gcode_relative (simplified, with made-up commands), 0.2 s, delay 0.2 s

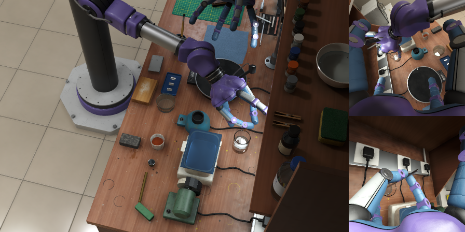R 969 -144 187, 85 -4 -53, -7 -100 -4, 0, tips 0 -9 178, 133 0 167, 0 9 178, -134 0 167. L 727 6 319, 29 -83 -47, -82 -47 32, 195, tips 0 110 179, 110 0 179, 0 -110 179, -110 0 179. Camera 1285 -883 1481, -34 39 -85, 76 65 -1

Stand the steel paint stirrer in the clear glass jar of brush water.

T1 G91 G1 X-8.0 Y-1.4 Z-14.5 A-1.2 B2.3 C-1.3 S0.0
